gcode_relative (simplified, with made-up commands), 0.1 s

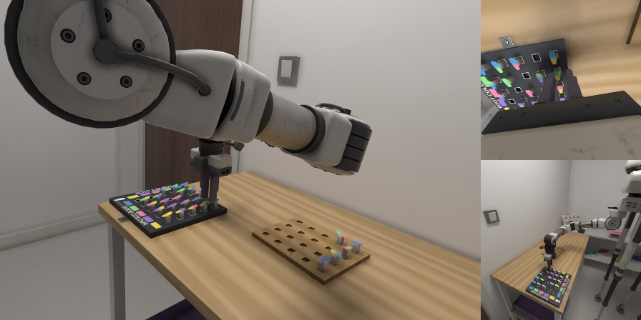R 611 343 62, 1 0 -100, 13 -99 0, 22. Base. Camera 163 -272 382, 64 72 -27, 76 -64 9

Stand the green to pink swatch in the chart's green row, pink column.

G91 G1 X12.4 Y-18.8 Z2.6 A0.1 B-0.1 C5.2 S21.6
